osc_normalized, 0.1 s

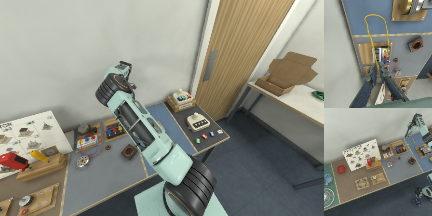R 652 143 203, -9 39 -92, -97 -23 -1, 10. Base. Camera -6 101 759, 65 -30 -70, -41 -91 0

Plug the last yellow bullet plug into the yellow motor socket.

[-0.047, 0.176, 0.036, -0.127, -0.055, 0.141, 1.00, 0.000, 0.000, 0.000]
